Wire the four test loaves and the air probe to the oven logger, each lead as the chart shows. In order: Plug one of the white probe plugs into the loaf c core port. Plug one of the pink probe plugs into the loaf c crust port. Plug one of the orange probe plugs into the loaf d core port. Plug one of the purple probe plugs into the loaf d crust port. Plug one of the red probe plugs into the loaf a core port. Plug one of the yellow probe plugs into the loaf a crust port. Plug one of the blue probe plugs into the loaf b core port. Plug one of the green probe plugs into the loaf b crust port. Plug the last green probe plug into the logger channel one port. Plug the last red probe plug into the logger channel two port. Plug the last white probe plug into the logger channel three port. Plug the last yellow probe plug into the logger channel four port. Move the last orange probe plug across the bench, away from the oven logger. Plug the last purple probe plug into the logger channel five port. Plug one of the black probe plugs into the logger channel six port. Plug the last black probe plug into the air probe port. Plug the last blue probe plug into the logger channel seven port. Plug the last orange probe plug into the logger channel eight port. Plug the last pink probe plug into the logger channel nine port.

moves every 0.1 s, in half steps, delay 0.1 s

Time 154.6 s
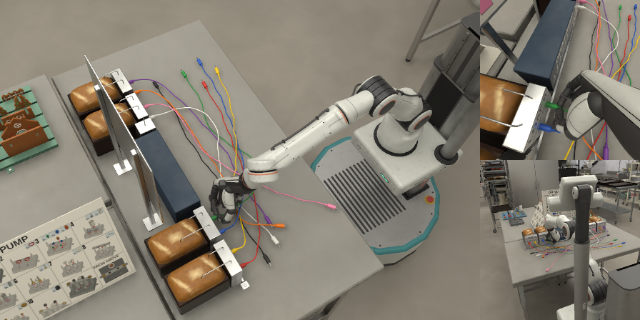C560 R494884419479581445459544580000t525553654i527577656m509563594r486560582l469558575e612803484

Rt500490501i498512501m500499509
Rt500495501i499506501m500500507r500499504
Ri500501500m500501502r500500502l501500502
Rm500501501
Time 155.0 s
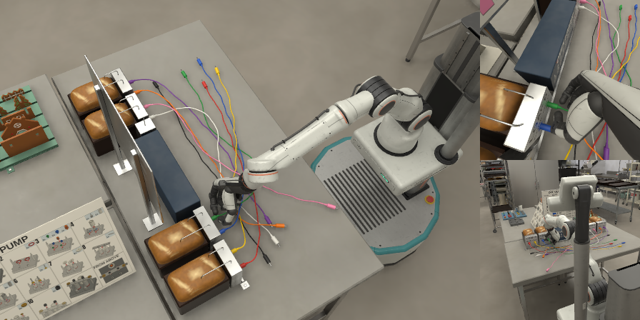C560 R494884419479581445459544580010t524544655i525590657m509561605r486557593l470555584e612803484

R502494504
R504482512i500499500
R508468522
R519458532
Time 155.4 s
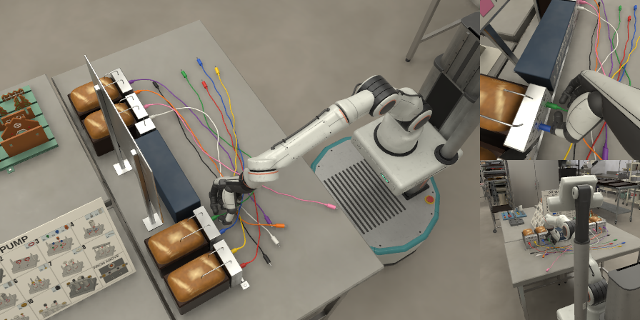C560 R495881421479581445459544580010t524544655i525589657m509562605r486557594l470555585e614801485

R533456539
R549458543
R561462545
R563470541
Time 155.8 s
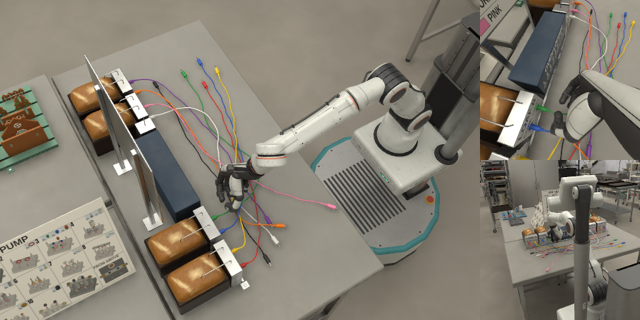C560 R503873429478580444458544580010t524544655i525589657m509562605r486557594l470555585e625791493

R557476535
R545484527
R532488521
R518494512
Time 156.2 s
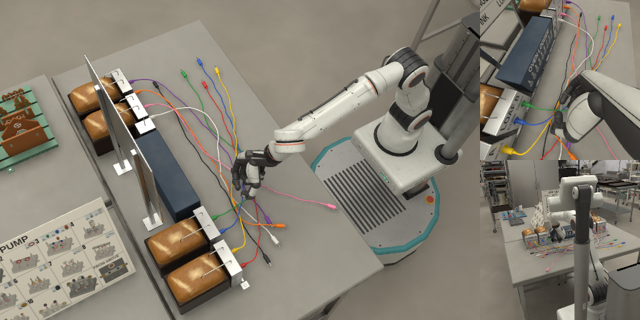C560 R515868436478580444458544580010t524544655i525589657m509562605r486557594l470555585e634785499

hold
hold
hold
hold
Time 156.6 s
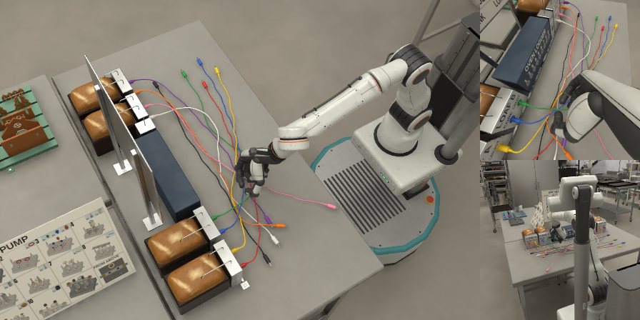C560 R515868436479581445459544580010t524544655i525589657m509562605r486557594l470555585e634785499

B501495500
B503485500
B506474500
B508465500
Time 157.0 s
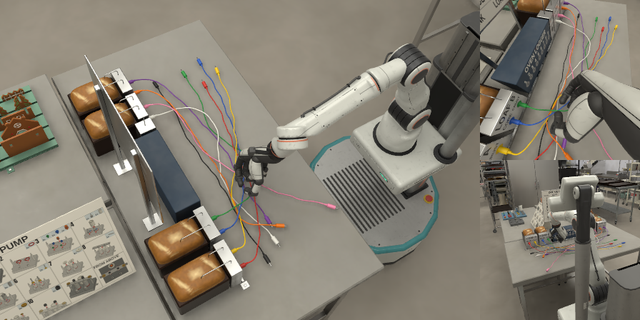C560 R511868441479581445459543580010t524544655i525589657m509562605r486557594l470555585e630785503

R500498504 B509456500
B511448500
R500498504500500500500 B512442500
B513438500
